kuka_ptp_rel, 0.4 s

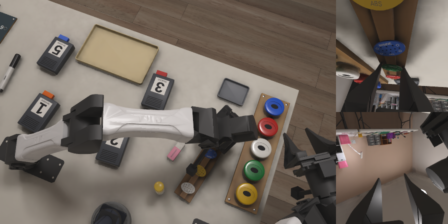R joints -42 -36 145 -1 15 -25, 339 -337 212, 83 55 -8, -56 82 -11, 48. L joints 65 52 53 48 109 34, 326 -189 24, 48 -23 -85, 44 90 0, 39. Camera 58 -139 881, 31 13 -94, 38 -92 0

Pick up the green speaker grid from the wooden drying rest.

R: GRIP(48.4)
L: PTP_REL {A1 -0.14, A2 -0.18, A3 -2.62, A4 2.82, A5 -0.22, A6 -0.05}
L: GRIP(36.5)
